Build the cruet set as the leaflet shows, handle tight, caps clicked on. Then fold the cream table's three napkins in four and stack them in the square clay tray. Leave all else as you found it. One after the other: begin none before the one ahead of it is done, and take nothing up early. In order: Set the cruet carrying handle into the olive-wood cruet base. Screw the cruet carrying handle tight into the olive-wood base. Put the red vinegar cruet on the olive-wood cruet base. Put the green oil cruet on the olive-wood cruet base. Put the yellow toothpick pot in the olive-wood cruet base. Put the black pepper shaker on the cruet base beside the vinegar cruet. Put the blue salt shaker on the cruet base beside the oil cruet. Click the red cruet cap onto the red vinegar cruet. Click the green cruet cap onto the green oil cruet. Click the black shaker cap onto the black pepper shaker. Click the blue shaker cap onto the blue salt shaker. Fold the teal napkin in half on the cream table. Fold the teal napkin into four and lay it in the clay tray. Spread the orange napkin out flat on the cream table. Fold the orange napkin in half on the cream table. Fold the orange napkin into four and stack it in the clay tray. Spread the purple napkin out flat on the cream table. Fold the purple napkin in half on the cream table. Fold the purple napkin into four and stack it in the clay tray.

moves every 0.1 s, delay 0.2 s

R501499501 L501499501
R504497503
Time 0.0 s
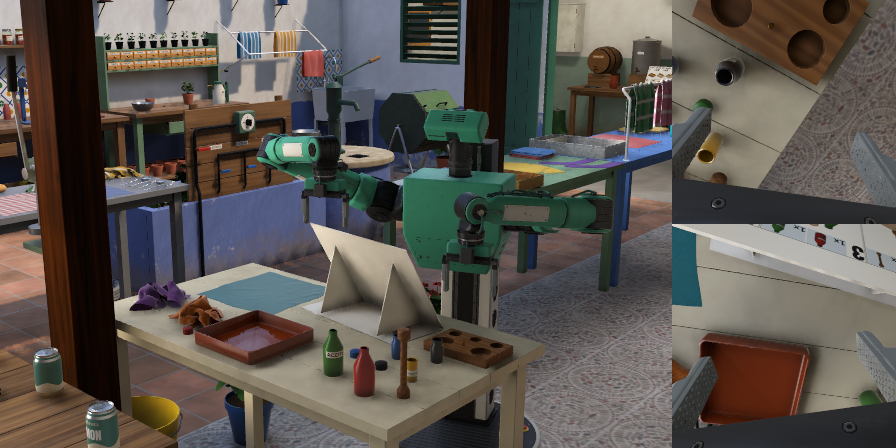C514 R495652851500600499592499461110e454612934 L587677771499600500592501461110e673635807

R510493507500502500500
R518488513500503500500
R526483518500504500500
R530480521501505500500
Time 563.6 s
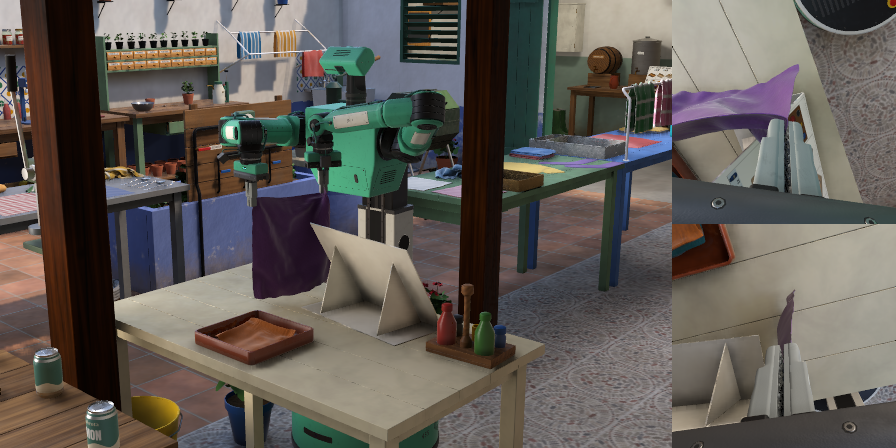C514 R441645878500600500430500571002e417600969 L491645928500600500596500528002e570574882

R506500497
L500499502499499500500
hold
hold
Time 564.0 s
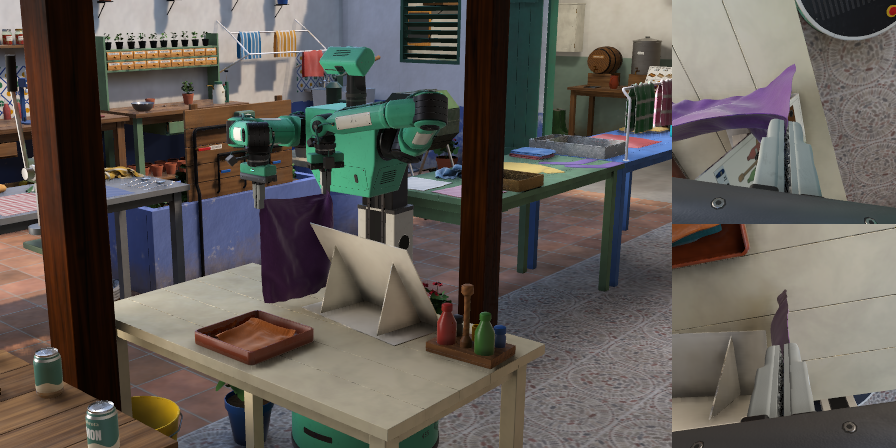C514 R445645875500600500425500567002e424601965 L493645928499600500594500534002e572574882

hold
hold
hold
hold
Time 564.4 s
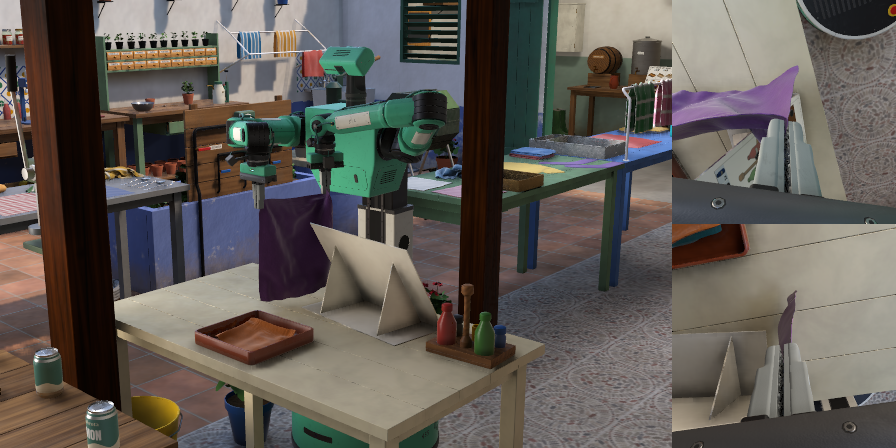C514 R445645875500600500426500567002e424601965 L493645928500600500594501534002e571574882

R499498503 L499499502
R499498504 L498499503
hold
hold
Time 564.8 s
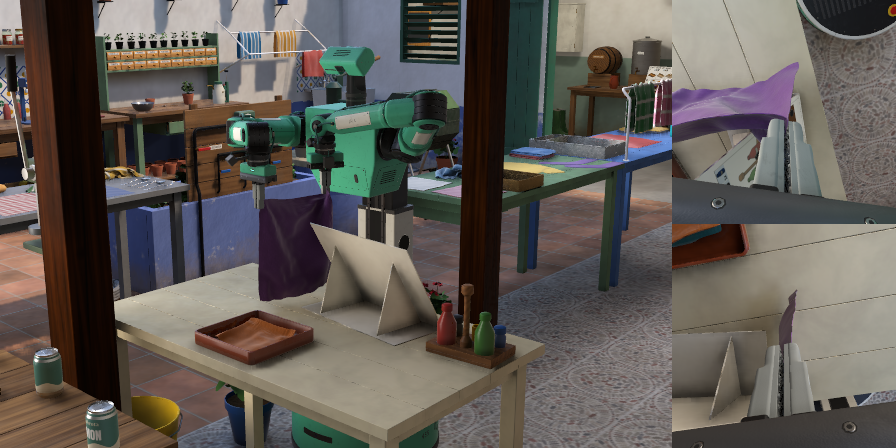C514 R445645875500600500426500567002e424601965 L493645928499600500594501534002e571574882

hold
R500499502
hold
hold
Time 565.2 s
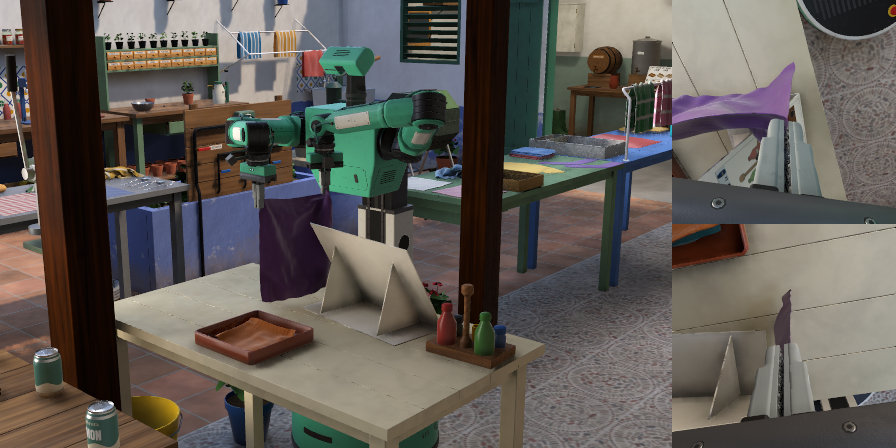C514 R445645875500600500426500567002e423601966 L492645928499600500594501534002e571574882

hold
hold
hold
hold
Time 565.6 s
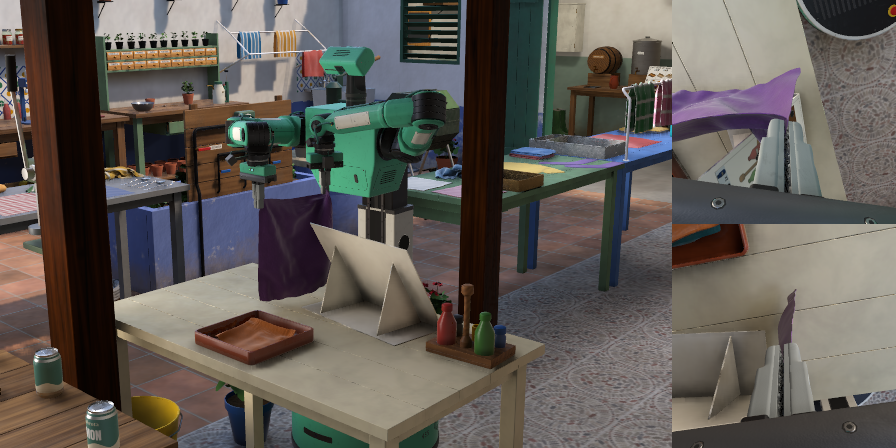C514 R445645875500600500426500567002e423601966 L492645929499600500594501534002e571574882

hold
hold
hold
hold
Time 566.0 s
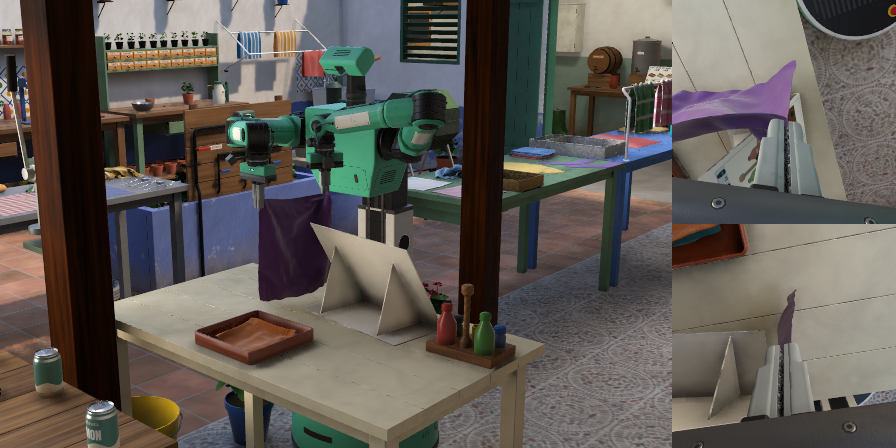C514 R445645875500600500426500567002e423601966 L492645928499600500594501534002e571574882

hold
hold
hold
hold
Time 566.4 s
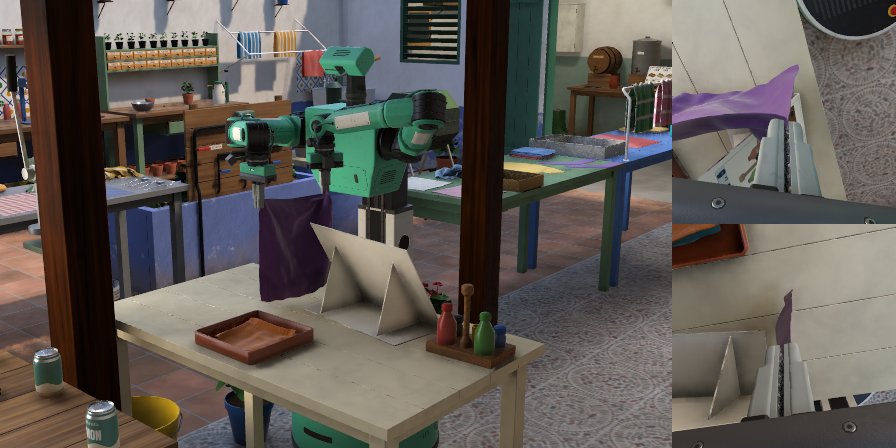C514 R445645875500600500426500567002e423601966 L492645928499600500594501534002e571574882

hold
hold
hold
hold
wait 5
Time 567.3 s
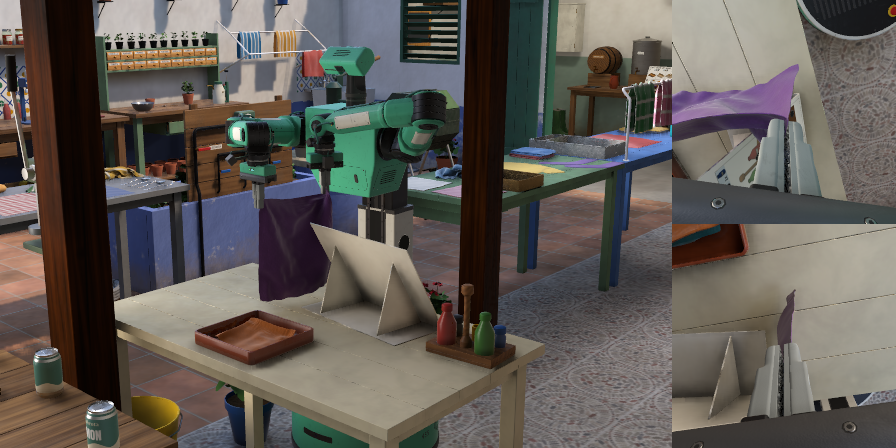C514 R445645875500600500426500567002e423601966 L492645928499600500594501534002e571574882

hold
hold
R499504502 L500504502500500499500
R497510503 L499509503
R495514505 L496513505
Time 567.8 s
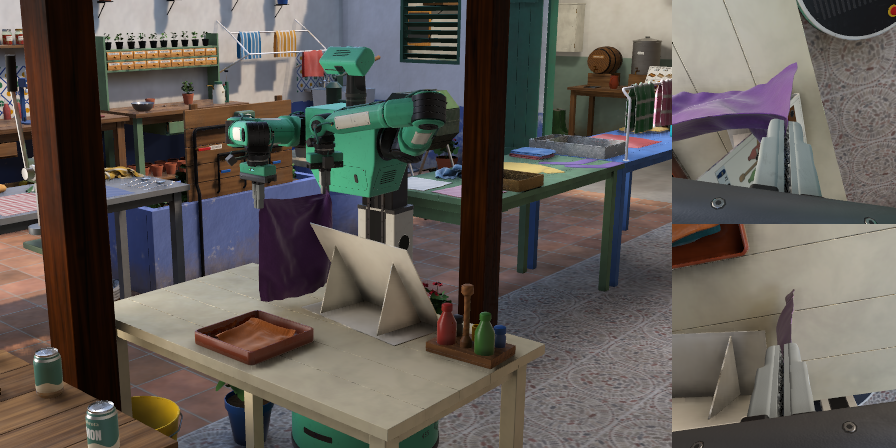C514 R445645875500600500426500567002e423601966 L492645928500600500594501534002e571574882

R493515507499500499500 L493514507500501500500
R491513511 L491513510500502499500
R488510514 L488510512
R486510515499500499500 L486510515499502500500
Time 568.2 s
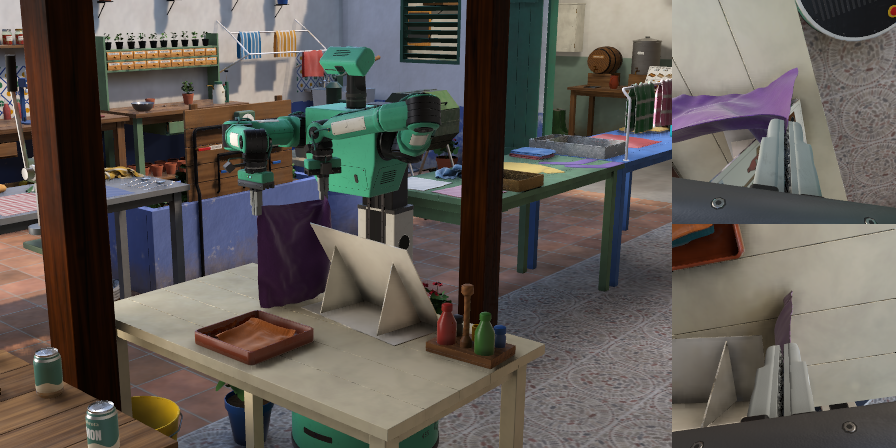C514 R442651877500600500426501567002e420604967 L490651930501600500594499533002e566576881

R485512516 L485513516499502500500
R483515517 L484515517e467503504
R482517518500500499500 L483517518500501499500e465503505
R481519519 L482519518499502499500
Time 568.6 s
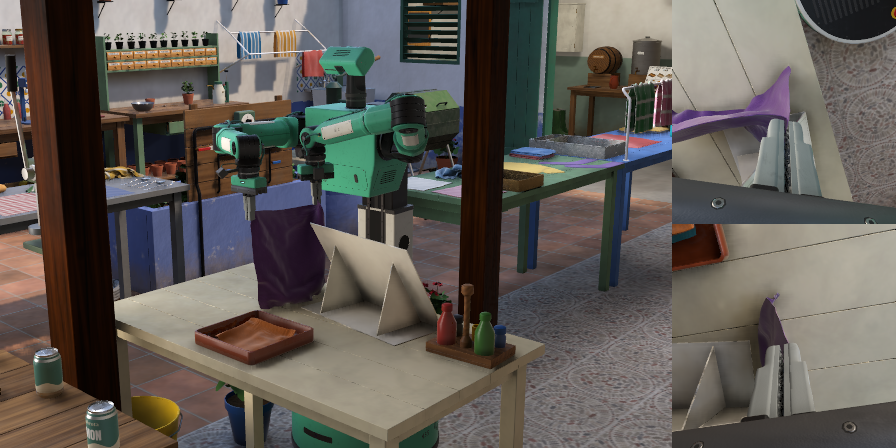C514 R436656882501600499426502567002e411607972 L484656936502600499595499531002e555577881

R481521520499500499500 L480521520
R480522521 L480523521499502500500
R479524522499499499500 L479524521499502500500
R478526522 L478526522
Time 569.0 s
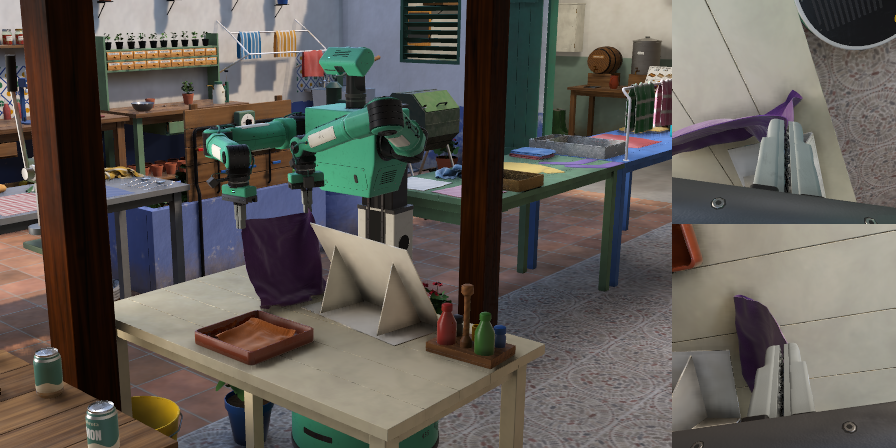C514 R428665890502600498426503567002e402612979 L476665943503600498596498529002e540578883

R477528522499500499500 L477527522499501499500
R477529522 L477529522499502499500
R477529523499500499500 L478530523e460519518
R478530523499500499500 L478531523499502500500
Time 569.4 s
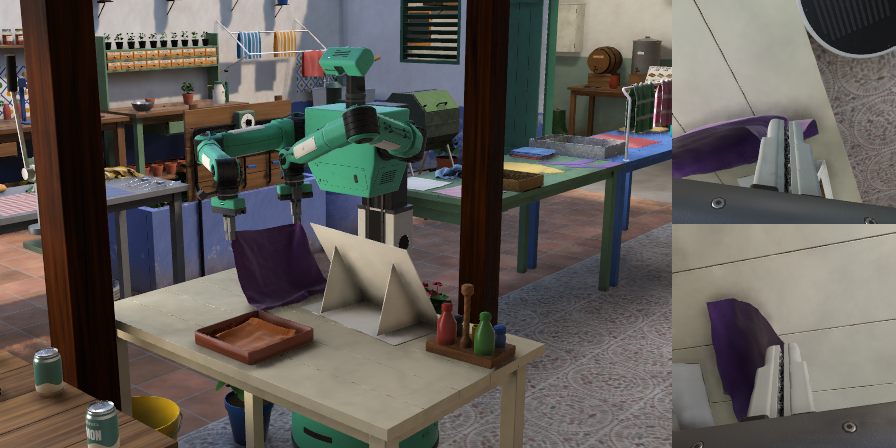C514 R419677898503600497426505567002e393618989 L467676951505600497596496527002e522585888

R478531523499500499500 L478530523
R478531522499500499500 L478531523500502500500
R478531522499500499500 L478531521500502500500
R478531521499500499500 L479531521499501499500
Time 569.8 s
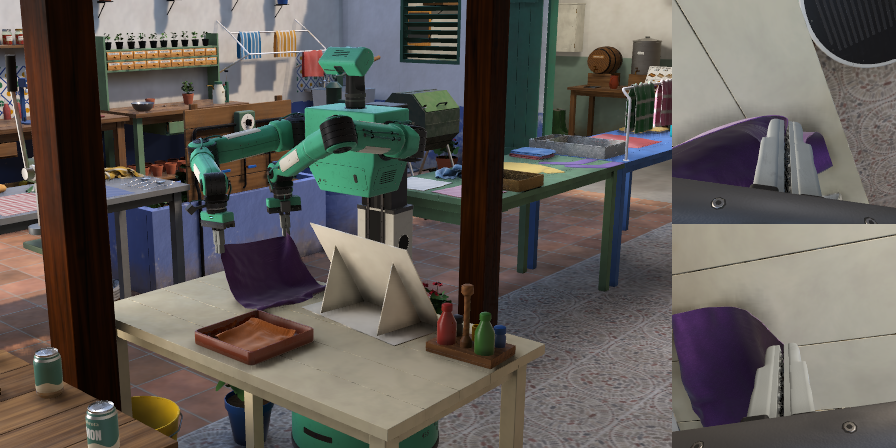C514 R409690907505600495426507567002e386625999 L457690961505600496597496525002e505593895

R479531521 L479530521499501499500e472524524
R480529520499500499500 L480529520499502500500e475523524
R481528519 L481528519499502500500e479524522
R482527518 L483528518500502500500e481524521
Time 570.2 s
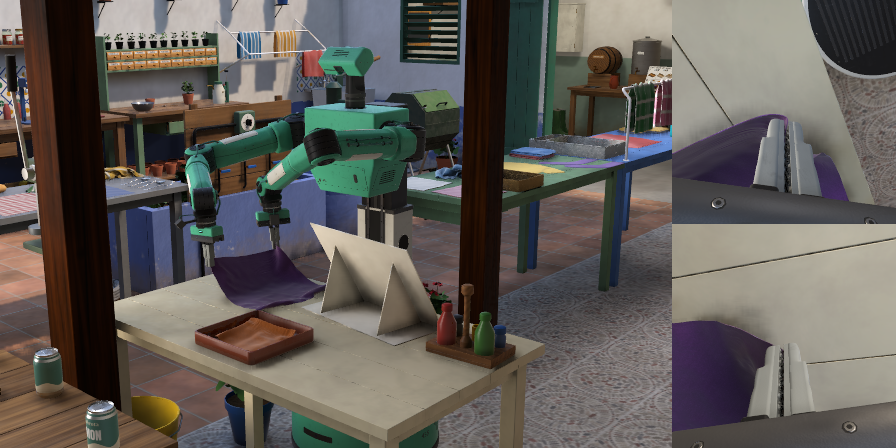C514 R399703916506600494426509567002e382631999 L447703969507600495597494523002e493604905

R483526517499500500500 L483526517500502500500e484526521
R485524516 L484524516e489535517
R486523515499500499500 L486523515499501500500e493537514
R487520513 L487521513499502500500e496537513
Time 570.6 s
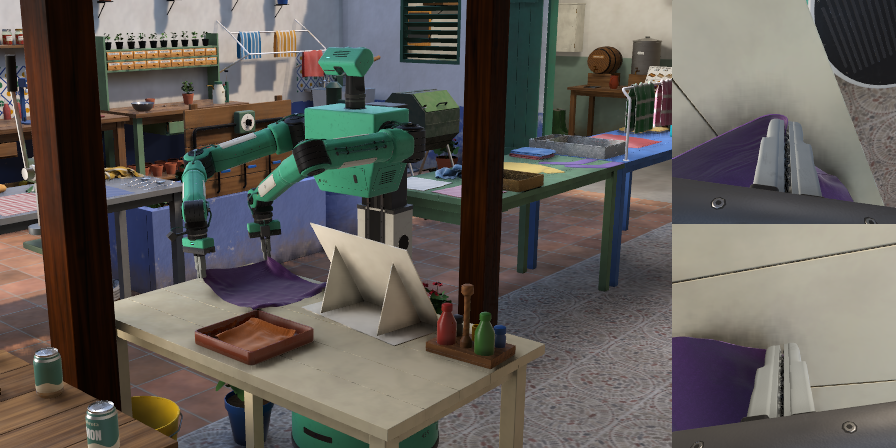C514 R391715923507599493426510567002e379637999 L439715976508599494598494520002e484614914

R489518512 L489519512500502500500e498533511
R494510507 L494510507e500521506
R498503502 L499503502
R501499500
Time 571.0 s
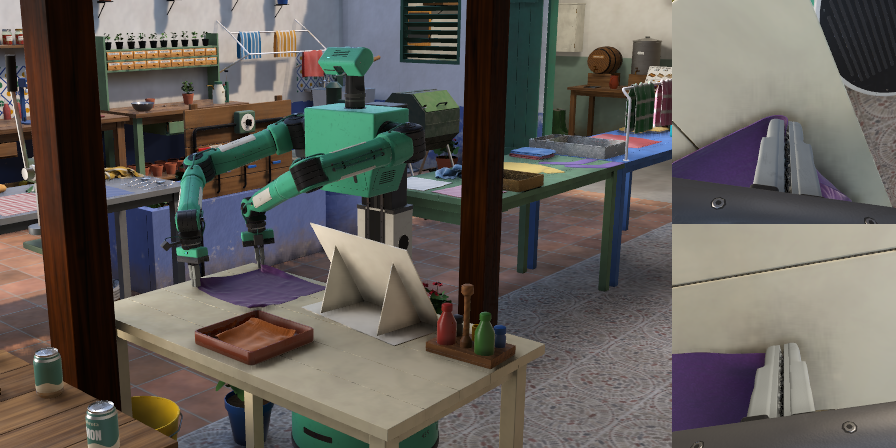C514 R385724928508599493426511566002e378641999 L433723982509599493598493518002e482628920

hold
hold
hold
R502498499
R502498498 L502500499
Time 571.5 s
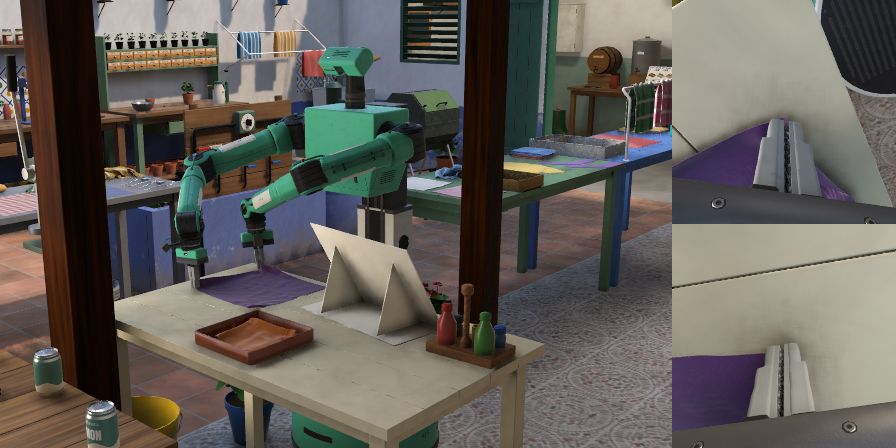C514 R385724928508599492426511566002e378641999 L433724982508599493598493518002e482630920

hold
hold
hold
hold
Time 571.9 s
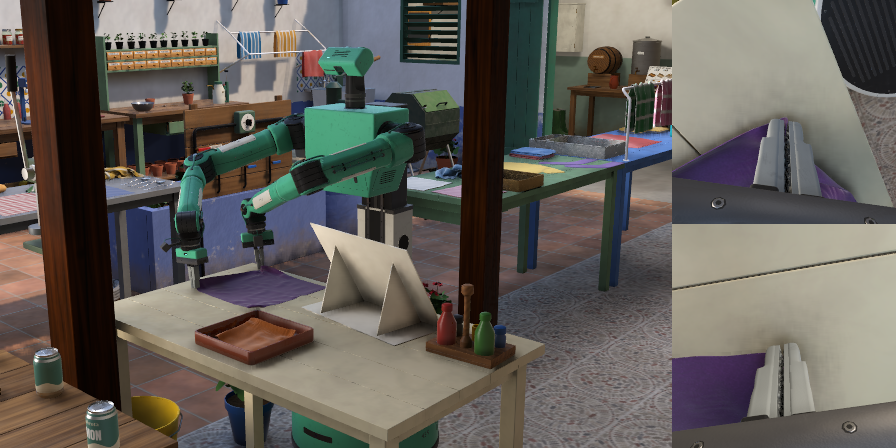C514 R385724928508599493426511566002e379641999 L433724982508599493598493518002e482630920

R501498501500500500511 L501498501500500500511e501505500
R500497502500500500524 L501497502499500500524e502508500
R499496503 L501497503
R497496503 L501497504
R496494503 L501495506
R495491503 L501491507
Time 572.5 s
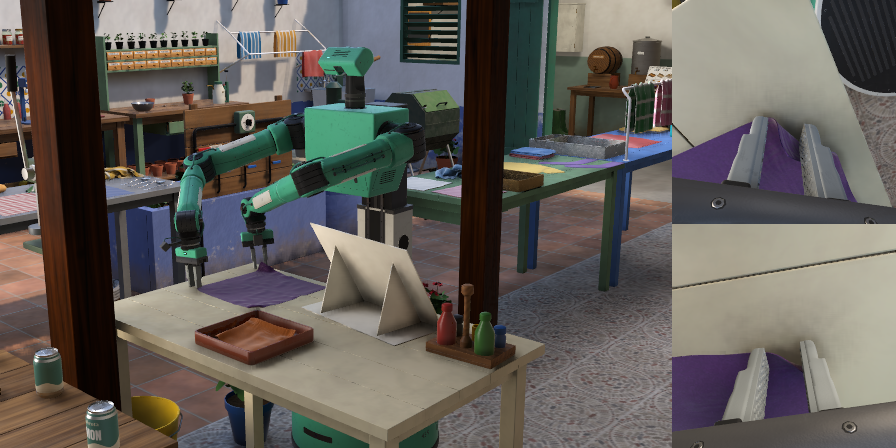C514 R385723929508599493426511566026e378641999 L433723982508599492598493518026e482632920

R495486503 L501487508
R496483503500500500503 L502484507500501500500
R500484500501500501500 L504484502501503501503
R504485497502500502506 L506485496503506502507
